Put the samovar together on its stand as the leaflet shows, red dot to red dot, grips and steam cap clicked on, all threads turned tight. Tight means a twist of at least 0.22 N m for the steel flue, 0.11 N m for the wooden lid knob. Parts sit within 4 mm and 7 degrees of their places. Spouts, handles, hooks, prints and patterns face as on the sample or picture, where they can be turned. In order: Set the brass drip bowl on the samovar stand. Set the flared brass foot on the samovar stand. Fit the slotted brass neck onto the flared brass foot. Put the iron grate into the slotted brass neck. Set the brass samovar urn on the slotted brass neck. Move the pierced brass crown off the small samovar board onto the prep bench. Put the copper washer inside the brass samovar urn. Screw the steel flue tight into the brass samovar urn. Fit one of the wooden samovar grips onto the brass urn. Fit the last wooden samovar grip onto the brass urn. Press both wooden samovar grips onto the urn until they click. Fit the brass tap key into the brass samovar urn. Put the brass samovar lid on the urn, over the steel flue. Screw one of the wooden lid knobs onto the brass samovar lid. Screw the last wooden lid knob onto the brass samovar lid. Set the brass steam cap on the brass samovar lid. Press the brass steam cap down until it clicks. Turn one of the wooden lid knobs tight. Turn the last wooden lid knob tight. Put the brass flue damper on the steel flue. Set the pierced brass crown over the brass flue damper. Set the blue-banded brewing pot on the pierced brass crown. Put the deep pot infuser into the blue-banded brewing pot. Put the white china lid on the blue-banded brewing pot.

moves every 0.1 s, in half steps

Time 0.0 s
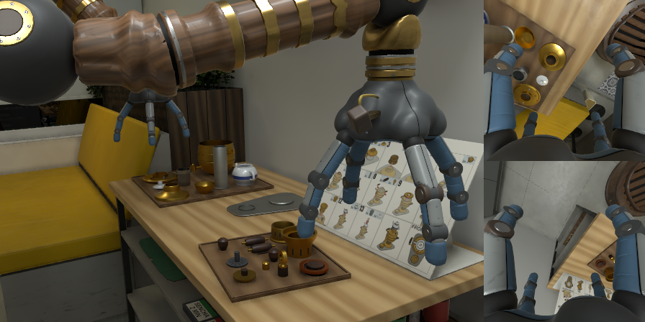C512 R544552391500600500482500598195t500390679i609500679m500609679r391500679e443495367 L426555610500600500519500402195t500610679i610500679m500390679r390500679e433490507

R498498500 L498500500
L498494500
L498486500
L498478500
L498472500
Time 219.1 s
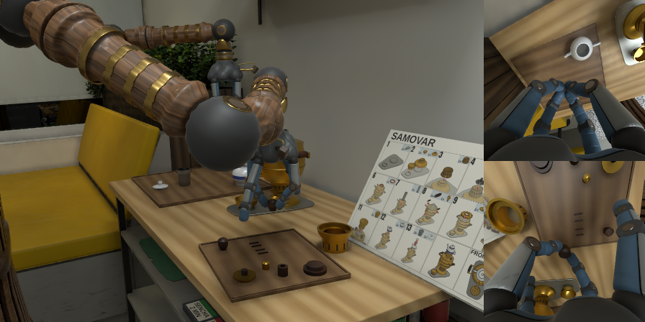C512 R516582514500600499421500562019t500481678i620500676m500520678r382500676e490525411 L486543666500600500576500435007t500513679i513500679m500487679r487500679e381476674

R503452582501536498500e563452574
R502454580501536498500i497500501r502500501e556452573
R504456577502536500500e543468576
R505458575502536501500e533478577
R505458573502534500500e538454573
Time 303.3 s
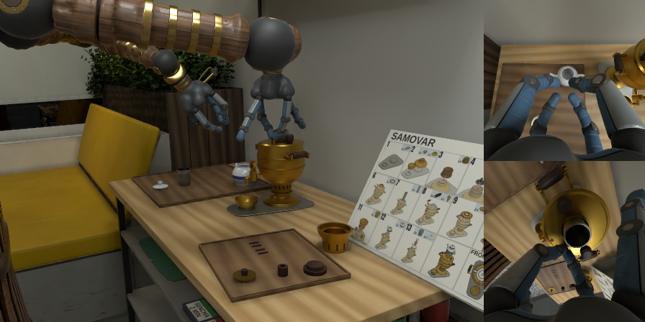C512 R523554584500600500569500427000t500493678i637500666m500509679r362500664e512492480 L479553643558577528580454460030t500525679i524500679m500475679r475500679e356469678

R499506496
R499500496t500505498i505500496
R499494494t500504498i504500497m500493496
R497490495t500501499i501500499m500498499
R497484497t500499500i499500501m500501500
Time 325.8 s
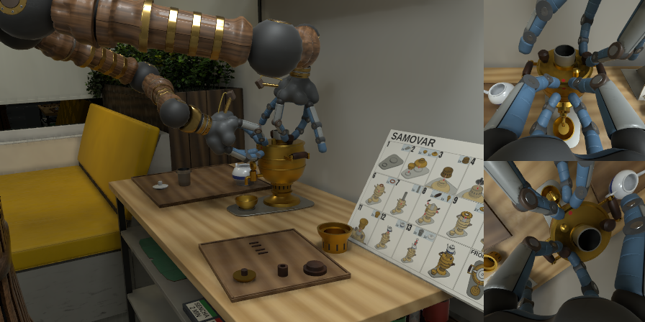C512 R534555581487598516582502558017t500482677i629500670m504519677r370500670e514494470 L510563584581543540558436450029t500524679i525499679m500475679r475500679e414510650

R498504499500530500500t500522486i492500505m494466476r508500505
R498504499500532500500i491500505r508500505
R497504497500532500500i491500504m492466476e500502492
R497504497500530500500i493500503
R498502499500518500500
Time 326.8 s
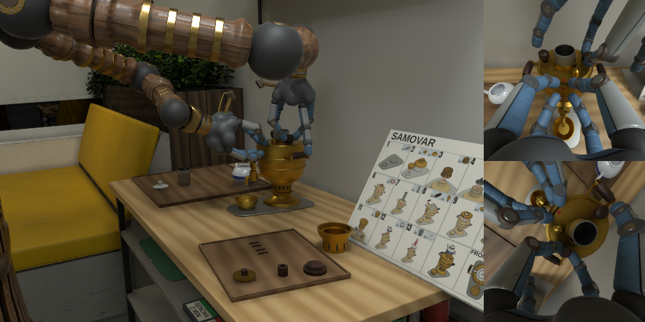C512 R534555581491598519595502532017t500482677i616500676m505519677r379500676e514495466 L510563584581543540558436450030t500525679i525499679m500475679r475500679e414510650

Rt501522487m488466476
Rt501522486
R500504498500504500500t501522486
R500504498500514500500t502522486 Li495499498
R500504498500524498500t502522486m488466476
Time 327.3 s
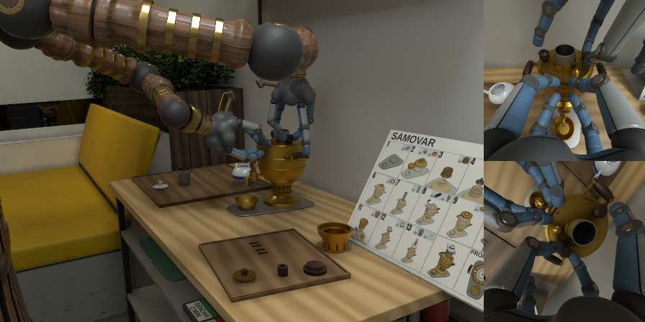C512 R534555581492598519596502528017t500482677i615500677m505519677r379500676e514496466 L510563584581543540559436450030t500525679i525499679m500475679r475500679e414510650

R500504498500520498500t502522486
Rt502522486m487466475 Li495499498
Rt502522486
Rt502522486
Rt502522486
Rt502522486m487466475 Li494500497
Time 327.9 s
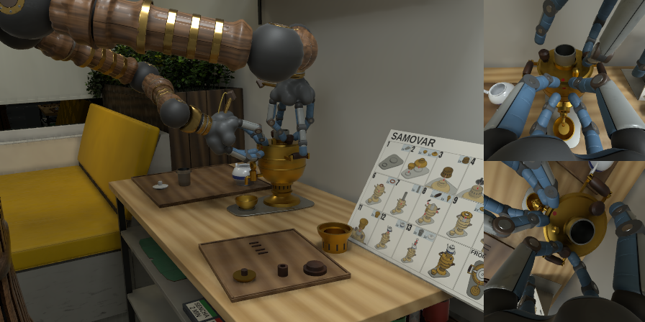C512 R534555581494598520598502521017t500482677i615500677m504519677r379500676e513496466 L510563584581543540559436450030t500525679i525500679m500475679r475500679e414510650

Rt503522486
Rt503522486
Rt503522486m487466475
R500504498500514500500t503522486 Li495498498
R500504498500526500500t503522486m487466475 Lt500499500
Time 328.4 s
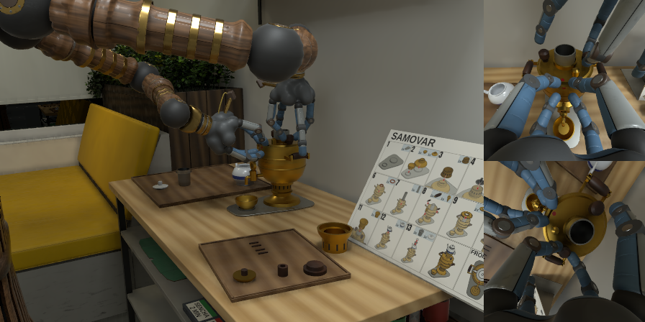C512 R534555581494598520599502517018t500482677i615500677m503519677r379500676e513496465 L511563584581543540559436450030t500525679i524501678m500475679r475500679e414510650

R500504498500520500500t503522486 Li496498498
Rt503522486m486466475 Li496497498
Rt503522486m489467476
R501502496t503522486
Rt503522486m491467477
Rt503522486 Li496496499
Rt503523486
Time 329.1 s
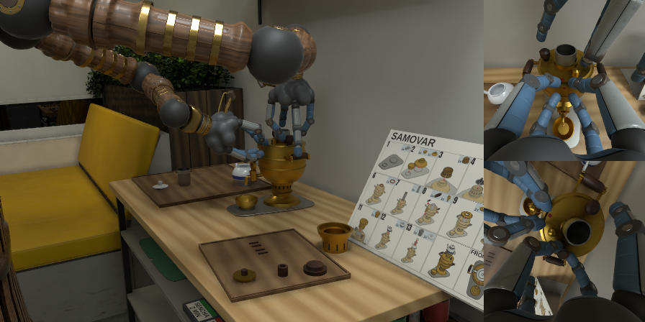C512 R534555581496598521600502509017t500482677i615500677m500518677r379500676e513497465 L511563584581543539558436450029t500524679i524501679m500475679r475500679e414510650

Rt503523485 Lt500501500
R501502496500504498500t503523485
R501502496500510498500t503523485 Li496495498
R501502496498518500500t503523485
R501502496498514500500t503523485 Lt500499500
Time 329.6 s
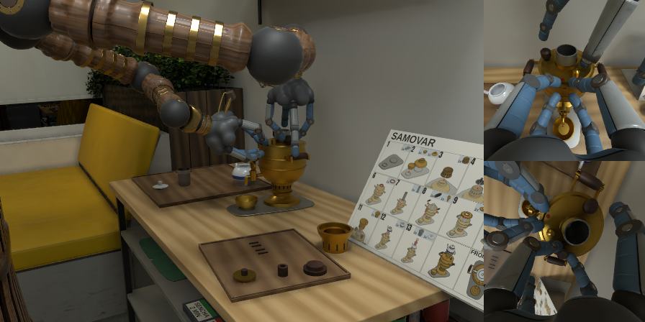C512 R534556581498598521600502501017t500481677i615500677m499518677r379500676e513497465 L511563584581543540558436450030t500525679i524501679m500475679r475500679e414510650

R501502498500506500500t503523485
Rt503523485m496470479e500496502 Li497494499
Rt503522485m503473481
Rt502522485 Li499493500
Rt502523485m503473481
Rt502523485m504473481
Rt502523485 Li500492500
Rt502519489m504478486
R499496496t500507496m501491495 L499502502
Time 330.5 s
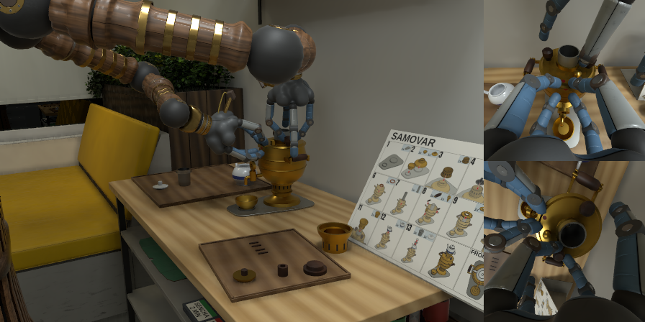C512 R534556581498598521600502500013t500482677i615500677m493515675r379500676e513497464 L511563584581543540558436450029t500524679i523501678m500475679r475500679e414510649

R498494499t500499500m499500500 L499500502i500491501
Rm500501500 L500498502i501492501
Rt500499499m500502500 L498496500
R499494496t500499499m500503500 L498494500
R499492496t500498499m500504500 L498494500i500497500
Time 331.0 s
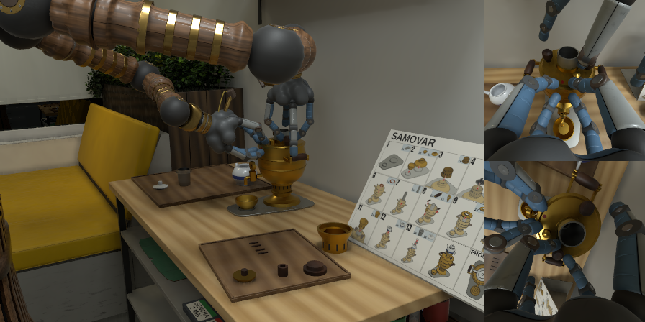C512 R534555581498598521600502500020t500477678i615500677m493517676r379500676e513497465 L511562584581543539559436450029t500524679i525495679m500475679r475500679e414509650

R499490496 L498494499
R498490499t500499499 L498492499i499502499
R498488499 L500492498i500505499
R498486499t500501499 L500494498i500505500
R498486499i506500497m501502501r495500497 L498496499i501504500
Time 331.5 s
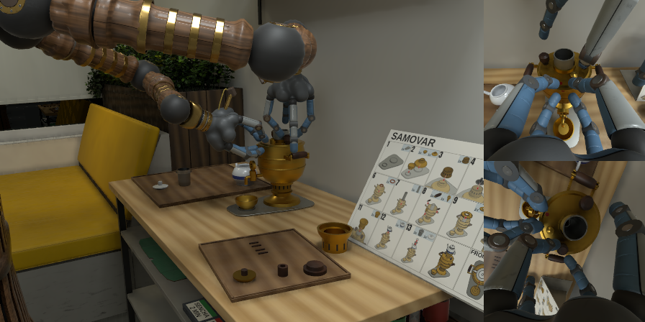C512 R534552581498598521600502500024t500476677i615500677m493520676r379500676e514495464 L511561584581544539559436450029t500524679i524498678m500475679r475500679e414509650

R498486500t500499501i517500491m504505502r486500491
R498484500t500498502i517500491m505506503r485500491 Li500501500
R498482500t500498502i516500490m505505502r485500490
R498484499t500498501i514500489r488500490
R498486499i512500490r492500493
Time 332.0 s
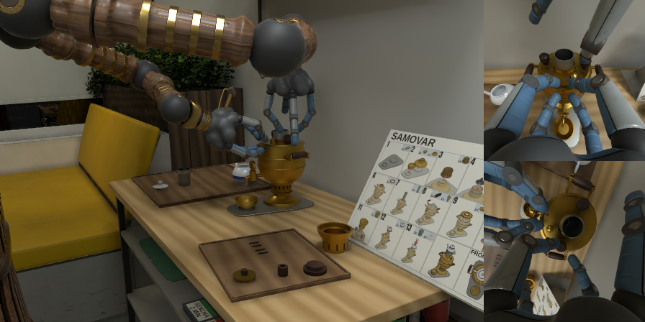C512 R534549581498598521600502500033t500474679i637500665m499526678r361500663e514494465 L511560584581544539559436450029t500524679i525500679m500475679r475500679e414509650

R498490499m501501500r494500495 L498500499
Ri505500496r496500497 L498504499
L498506500
L498506500
L498506499
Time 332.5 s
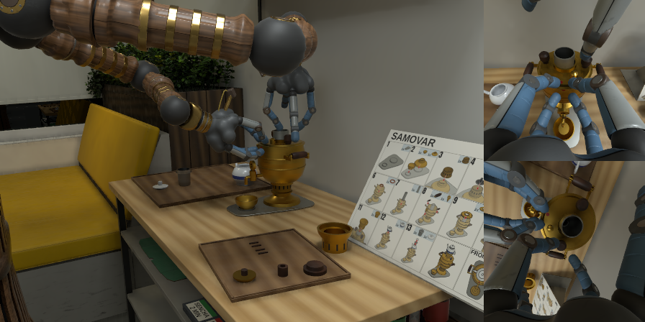C512 R534547581498598521600502500034t500473679i646500657m500527678r354500658e514493465 L511562584581544539559436450029t500524679i525500679m500475679r475500679e414509650

L498506499
L498506499
L498506499
hold
L500502500
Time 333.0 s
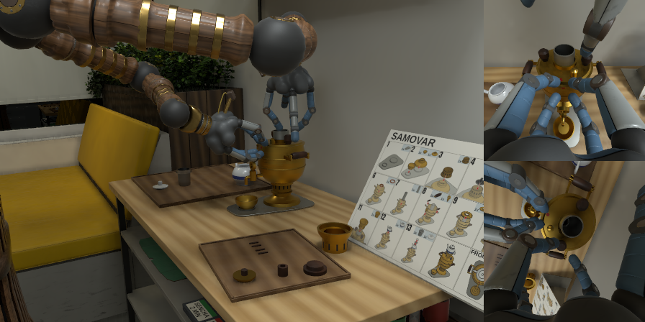C512 R534547581498598521600502500034t500473679i646500657m500527678r354500658e514493465 L510563584581543540559436450029t500524679i526501679m500475679r475500679e414510650

hold
Li498498500
R498500500500498500500
R498500499500492500500
R500498498500484500500e501492506 Li497498499
R500498498500472498500
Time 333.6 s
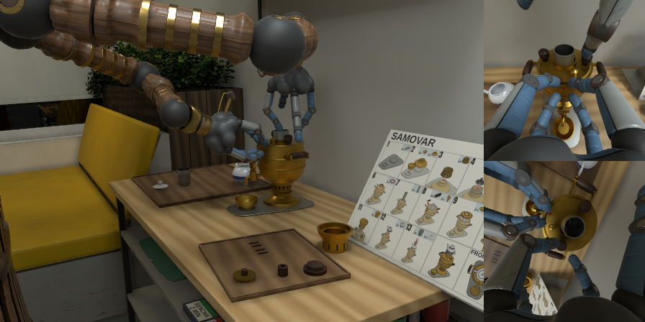C512 R534548581497598521600502506034t500473679i646500657m500527678r354500658e514493465 L510563584581543540559436450029t500524679i526501679m500475679r475500679e414510650

R500498498498462499500 Li497497499
R500498498498454499500
R500498498500450500500
R500498498500452500500e500490516
R500500498500456500500 Li496497499
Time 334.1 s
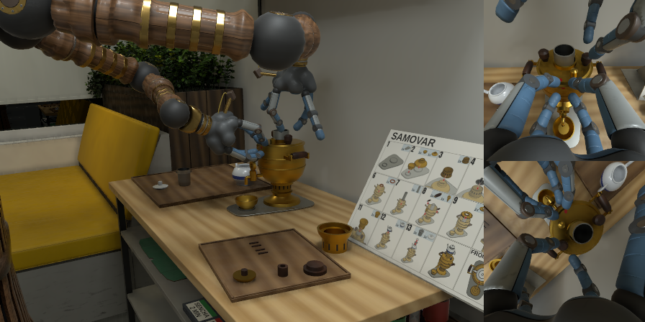C512 R534548580489598516586501552034t500473679i646500657m500527678r354500658e514491468 L510563584581543540559436450029t500524679i526501679m500475679r475500679e414510649

R500498498500464500500
R498498500502472500500
R500498498502480500500
R499500496500486502500
hold
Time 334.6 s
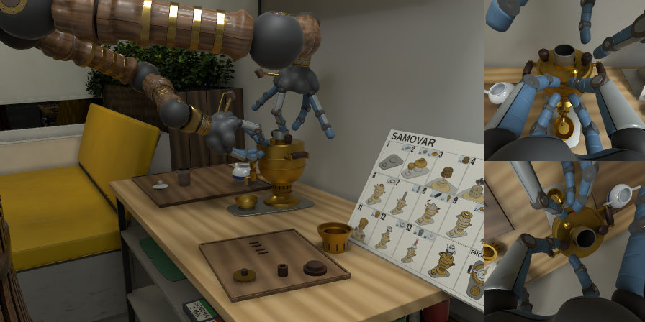C512 R534548580485598515573501569034t500473679i646500657m500527678r354500658e514490470 L510563584581543540559436450029t500524679i525500679m500475679r475500679e414510649

hold
Li496497498
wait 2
R494514501500500498500
R493528504 Li497498499
R495530503
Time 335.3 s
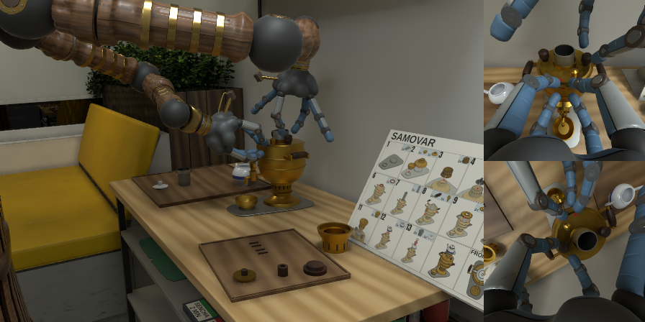C512 R533551581485598514572501569034t500473679i646500657m500527678r354500658e514492471 L510563584581543540559436450029t500524679i525500679m500475679r475500679e414510650

R498524500502500500500t500502500m500498500e499508502
R498514499t500505500m500496500
R500504498
Rt500505500m500496500
R498500499t500505500m500496500
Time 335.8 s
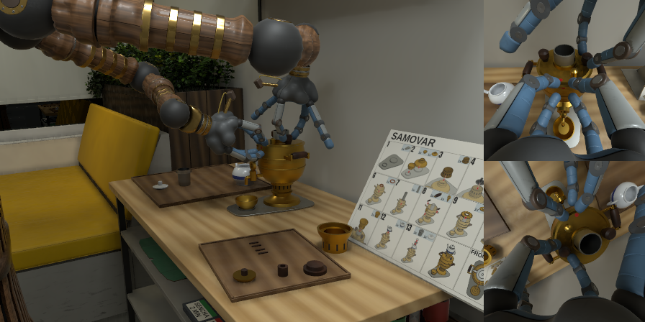C512 R533555581485598515572500569025t500478679i646500657m500523679r354500658e514493470 L510563584581543540559436450029t500524679i525500679m500475679r475500679e414510650

Rm500496500
Rt500504498i499500501m500494497
R498504500t500513492i493500506m500480488r504500503
R498508500500502500500t500521485m500469478r508500506
R498504499500512500500t500521486i492500506r508500506
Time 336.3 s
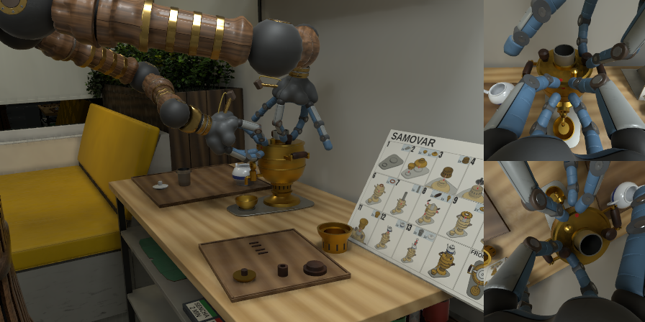C512 R533555581485598515572500569019t500481678i643500660m500520678r357500660e514494470 L510563584581543540559436450029t500524679i525500679m500475679r475500679e414510650

R498504499500524500500t500523485i492500506m500468478r508500506 Li497499499
R498502499500530500500i492500506m499467477r508500506
R498502499500532500500i492500505r508500505
R498502500500532500500i492500505m496467477r508500505
R496502501500528500500i492500505m494467477r508500505
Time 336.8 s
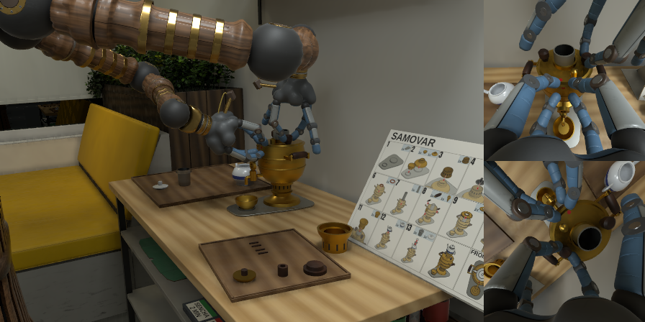C512 R533556580489598518588501547018t500482677i629500670m505519677r371500670e513496467 L510563584581543540559436450029t500524679i525500679m500475679r475500679e414510650

R496502501500516500500i492500505r508500505
Ri491500505m491467477r509500505e500496502
hold
Rt501522486i495500502m490467476r505500502
R496500501502502500500
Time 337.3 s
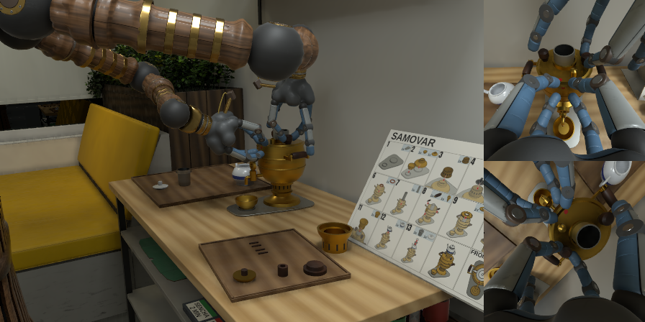C512 R533556580491598518591501541017t500482677i619500676m506519677r381500676e514495467 L510563584581543540559436450029t500524679i525500679m500475679r475500679e414510650

Rt501521486i497500501m488467476r503500501
Rt501521486
Rt502521486
R499500502500502498500t502521486m488466476
R498500500500510498500t502521487m487466476 Li496500498
R496500501500516500500t502521487
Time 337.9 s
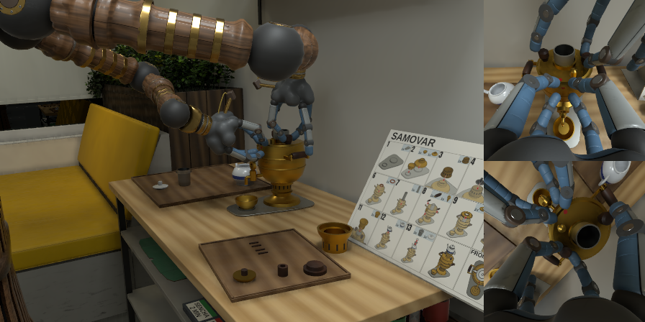C512 R533556580492598519592500538017t500483676i616500677m506519677r384500677e514496466 L510563584581543540559436450029t500524679i525500679m500475679r475500679e414510650

R498500500500514500500t502521487m486466476
Rt502521487
R498500500t502521487m485466476
Rt503521486 Li495500499
Rt502521486m484466475
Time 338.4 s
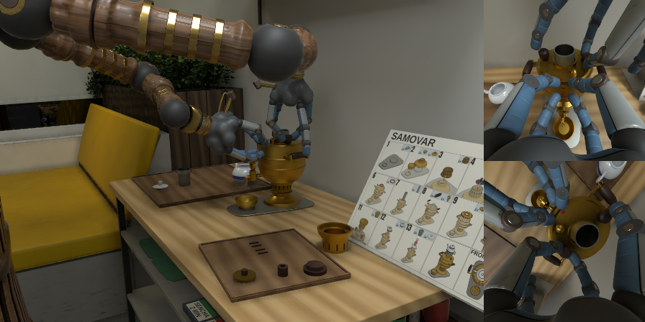C512 R533556580493598519594501534017t500482677i616500677m505519677r384500677e513496466 L510563584581543540559436450029t500524679i525500679m500475679r475500679e414510650

Rt503521486 Lt500501500
Rt503521486 Li495499498
Rt503521486m484466475
R500500500502500500500t503521486
R500500500502486500500t503521486 Lt500499500
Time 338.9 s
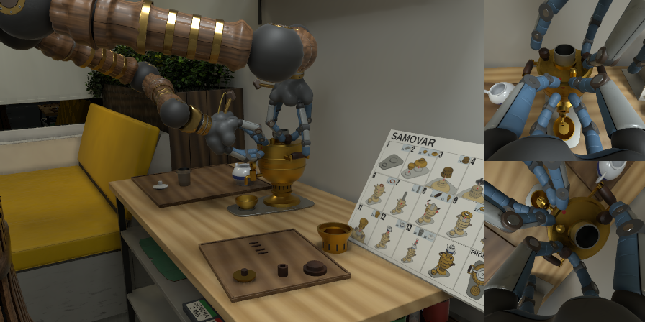C512 R533556581493598519594501534017t500482677i616500677m504519677r384500677e513496466 L510563584581543540559436450030t500525679i525500679m500475679r475500679e414510650

R502498500500474500500t503517490m492472481
R502496500500482500500t501506497m497490495 L500496498
R500496500t500500499m502500500 L500492500
Rt500499499m502501500 L500486500i496499498
Rm501502500 L498482499i500500499
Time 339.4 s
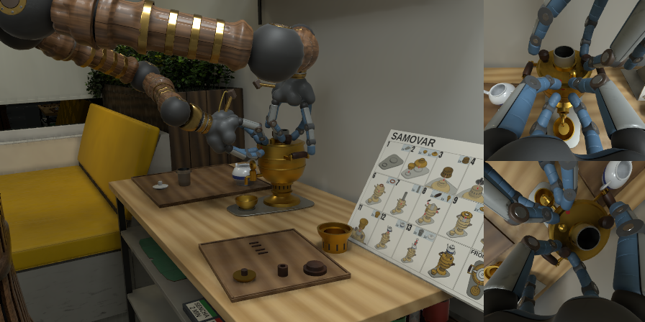C512 R533555581490598519589500546021t500479678i616500677m503520678r384500677e513496467 L511562584581544540559436450029t500524679i521499678m500475679r475500679e414509650

Rt500499499m501503499 Li503501501
L498494499i504501502
Rm500502500
hold
Li501500500
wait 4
L496500501
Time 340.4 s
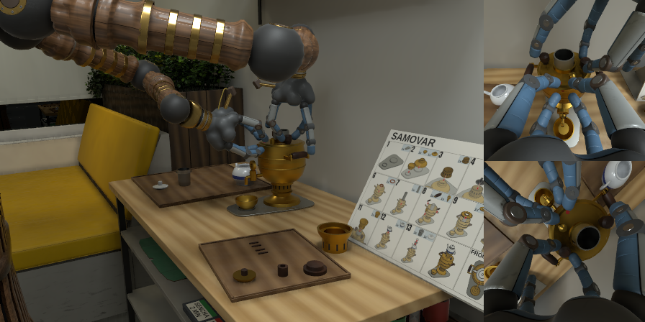C512 R533555581490598519589500546026t500478677i616500677m504523677r384500677e513496467 L511560584581544539559436450029t500524679i525500679m500475679r475500679e414509650

hold
L498498500
hold
hold
R498496499t500500502i530500481m496499502r470500481
R496494501
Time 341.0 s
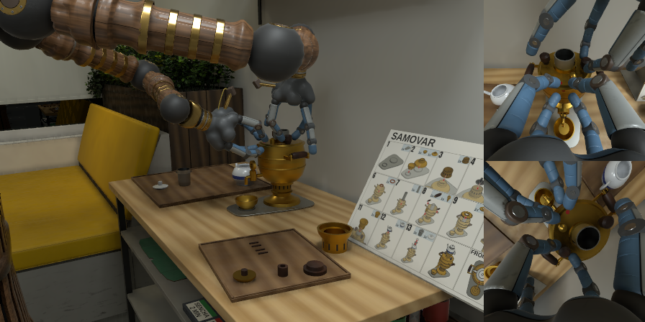C512 R533555581490598519589500546026t500478678i632500669m501523678r368500669e513496467 L511560585581544539559436450029t500524679i525500679m500475679r475500679e414509650

Rt500501502m497497501
Rt500499501m499499500
Rt500503498i501500499m500494497r499500499
Rt500502500i501500499m500498500r499500499
R500498500500494500500t500504499i499500500m500495498r501500500
R502498500500490500500t500507497i496500504m500489495r506500505
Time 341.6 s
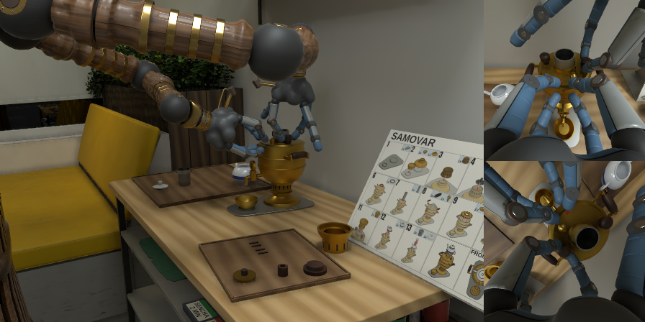C512 R533555581490598519589500546022t500479679i645500658m500521679r355500658e513496467 L511560585581544539559436450029t500524679i525500679m500475679r475500679e414509650

R504500501500488500500t500512493i492500506m500483490r508500506
R504498501500488500500i492500506m500484491r508500506
R502498501500488500500t500512494i492500506r508500506
R502498501500490498500t500509496m500488494r505500503e500492518
R502496501500494498500t500503499i501500499m500496498r499500499
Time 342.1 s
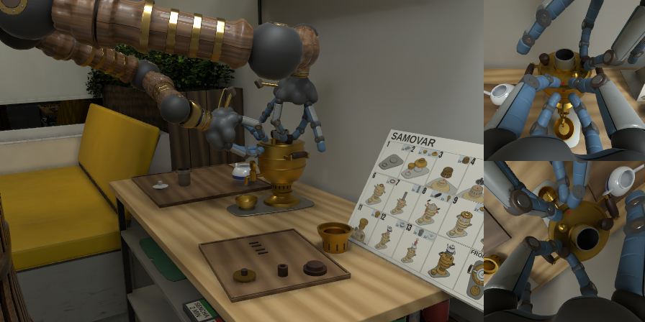C512 R534555582488598517582501557019t500480678i634500667m500519678r367500667e513494470 L511560585581544539559436450029t500524679i525500679m500475679r475500679e414508650

R500494500t500499500i504500497m500501500r495500496
Rm500501500
R498496499500500500500t500498499i503500498m500501499r497500498
Rt500498499m500502499
Rt500497499m500504499
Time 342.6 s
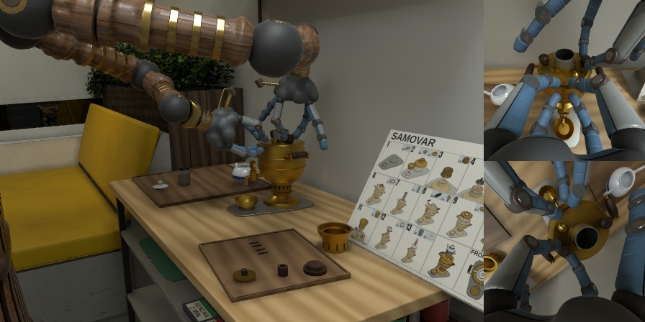C512 R535554582488598517582501558025t500477678i639500663m500521678r361500663e514494470 L511560585581544539559436450029t500524679i525500679m500475679r475500679e414508650

Rt500498500m500503500
Rt500498501i503500498m500503501r497500498
Ri505500496m500502501r495500496
Ri505500496m500502501r495500496
R498498499t500499500m500502501r496500497
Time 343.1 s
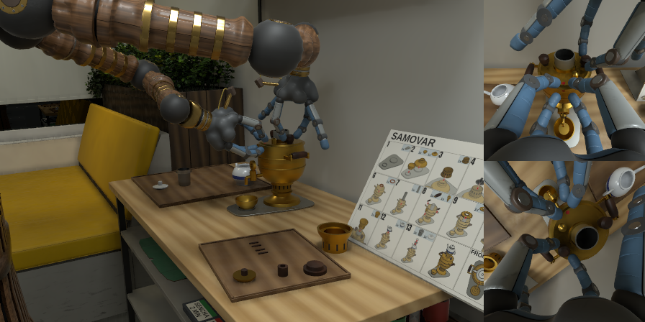C512 R535554582488598517582501558031t500474679i643500660m500525678r357500660e514494470 L511560585581544539559436450029t500524679i525500679m500475679r475500679e414508650

R498492499i503500497r497500498
R498484499
R498474499i502500498
R498462499i504500496
R497442497i504500496e506466507
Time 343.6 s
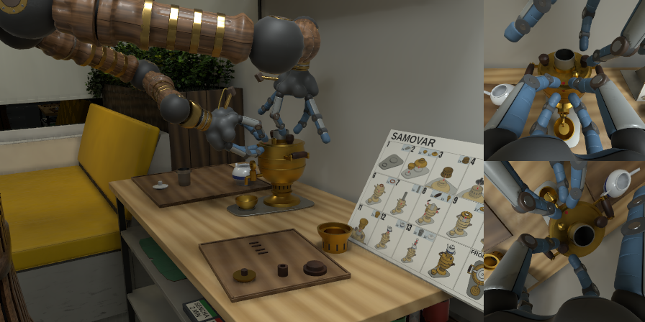C512 R535550582488598517582500558033t500473679i643500660m500526679r354500658e514492470 L511560585581544539559436450029t500524679i525500679m500475679r475500679e414508650

R496424493t500502500i503500497m500497500e507456504
R491412481498500499500t500505500m500495500e507452494
R488408466i503500497 L495498497
R481416447498502500500t500503499i503500497m500495498 L490492494
R475432428498502500500t500511494i500500499m500483491r503500503 L486486491
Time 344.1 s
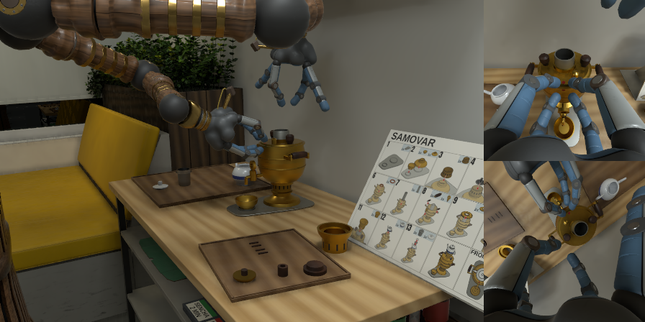C512 R532526574489598516582500557024t500478678i642500661m500521679r354500658e516480464 L510560584581544539559436450029t500524679i525500679m500475679r475500679e414509650

R471454410498500499500t500503499i503500497m500495498r501500500e502486430 L481482490
R469474403496500499500t500506497i501500499m500491495r503500502e498494420 L479476489498498500500t500503500i503500500m500497500r497500500e496504501
R466490399t500509495i499500501m500488492r507500505e494504415 L488472495482492504500t500509500i509500500m500491500r492500500
R466502399496502501500t500495503i503500497m500509505r497500498 L502474501467484508500t500514500i514500500m500486500r486500500
R468504399i505500496e484510415 L516474508456478513500t500513500i513500500m500487500r487500500
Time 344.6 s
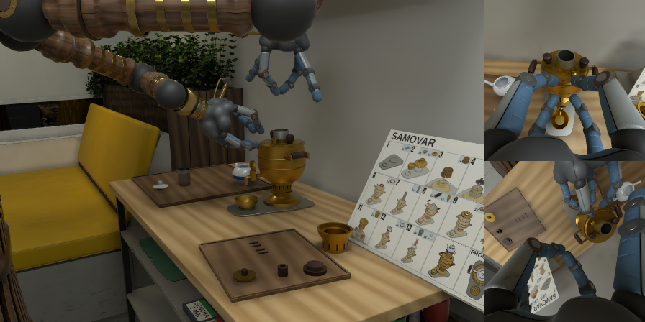C512 R525520551491599514583499556000t500489673i638500664m500506670r360500662e515479439 L506555582578549538562433459040t500530679i530500679m500470678r471500678e412512651

R466504399494500501500e480478406 L524476513450472514500
R464508400494500499500m500505502e476472407 L524482513450468514500
R466508399496502499500i505500496e470494408 L524486513452466515500
R466506399496502501500i504500496 L526484514455462517500
R466506399496502501500 L524486515457460518500
